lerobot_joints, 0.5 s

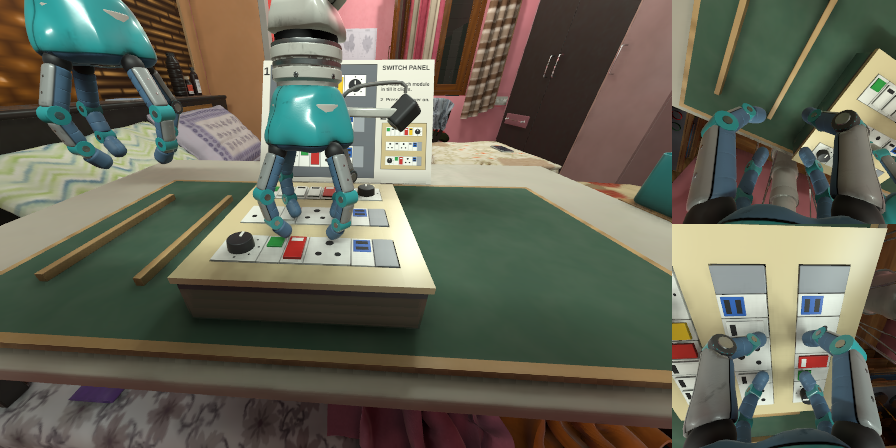R joints 95 5 -78 72 94 -86 -61, 387 104 84, -7 -1 -100, -82 57 6, 55, tips 0 -34 123, 35 0 123, 0 35 123, -34 0 123. L joints 108 81 -103 126 -75 73 54, 371 294 152, -1 1 -100, 99 -11 -1, 55, tips 0 34 123, 34 0 123, 0 -34 123, -34 0 123. Torso joints 394. Camera 165 22 210, 84 21 -50, 24 -97 0
{"right_j1.pos": 95.1, "right_j2.pos": 5.1, "right_j3.pos": -77.5, "right_j4.pos": 71.8, "right_j5.pos": 94.5, "right_j6.pos": -85.8, "right_j7.pos": -61.1, "right_grip.pos": 44, "right_thumb_x.pos": 0.0, "right_thumb_y.pos": -33.7, "right_thumb_z.pos": 123.0, "right_index_x.pos": 34.6, "right_index_y.pos": 0.0, "right_index_z.pos": 123.1, "right_middle_x.pos": 0.0, "right_middle_y.pos": 34.6, "right_middle_z.pos": 123.0, "right_ring_x.pos": -34.3, "right_ring_y.pos": 0.0, "right_ring_z.pos": 123.1, "left_j1.pos": 107.7, "left_j2.pos": 80.7, "left_j3.pos": -102.9, "left_j4.pos": 125.8, "left_j5.pos": -75.3, "left_j6.pos": 72.8, "left_j7.pos": 54.2, "left_grip.pos": 44, "left_thumb_x.pos": 0.0, "left_thumb_y.pos": 34.2, "left_thumb_z.pos": 123.1, "left_index_x.pos": 34.2, "left_index_y.pos": 0.0, "left_index_z.pos": 123.0, "left_middle_x.pos": 0.0, "left_middle_y.pos": -34.5, "left_middle_z.pos": 122.9, "left_ring_x.pos": -34.1, "left_ring_y.pos": 0.0, "left_ring_z.pos": 123.0, "t1.pos": 393.8}

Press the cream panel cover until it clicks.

{"right_j1.pos": 96.1, "right_j2.pos": 4.6, "right_j3.pos": -77.1, "right_j4.pos": 69.1, "right_j5.pos": 93.9, "right_j6.pos": -86.2, "right_j7.pos": -62.8, "right_grip.pos": 65, "right_thumb_x.pos": 0.0, "right_thumb_y.pos": -49.9, "right_thumb_z.pos": 123.0, "right_index_x.pos": 49.8, "right_index_y.pos": 0.0, "right_index_z.pos": 123.0, "right_middle_x.pos": 0.0, "right_middle_y.pos": 49.9, "right_middle_z.pos": 122.9, "right_ring_x.pos": -49.5, "right_ring_y.pos": 0.0, "right_ring_z.pos": 123.0, "left_j1.pos": 107.7, "left_j2.pos": 80.7, "left_j3.pos": -102.9, "left_j4.pos": 125.7, "left_j5.pos": -75.3, "left_j6.pos": 72.7, "left_j7.pos": 54.1, "left_grip.pos": 44, "left_thumb_x.pos": 0.0, "left_thumb_y.pos": 34.0, "left_thumb_z.pos": 123.1, "left_index_x.pos": 34.8, "left_index_y.pos": 0.0, "left_index_z.pos": 123.5, "left_middle_x.pos": 0.0, "left_middle_y.pos": -34.6, "left_middle_z.pos": 123.3, "left_ring_x.pos": -34.9, "left_ring_y.pos": 0.0, "left_ring_z.pos": 123.6, "t1.pos": 393.8}
